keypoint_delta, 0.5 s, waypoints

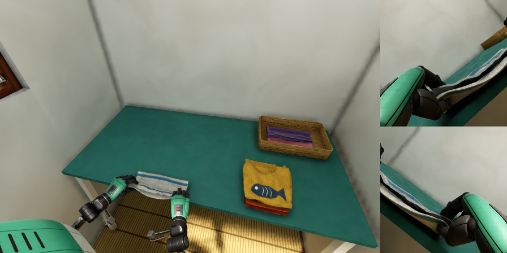R -87 808 485, 0 68 73, 0 -73 68, 4, tips 16 41 122, 21 60 126, 4 61 125, -13 54 122, -27 56 109. L -307 808 558, 43 67 60, -40 74 -55, 6, tips 17 -38 123, 21 -60 125, 4 -59 125, -13 -55 122, -28 -57 109. Base. Camera 1651, -2 62 78, 100 4 0

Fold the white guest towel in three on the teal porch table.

R503457523499525466499537465t501514494i499486495m500495498r500500500 L514455521479524473477539470t500494498i499505498m500502499r500500500l500500500
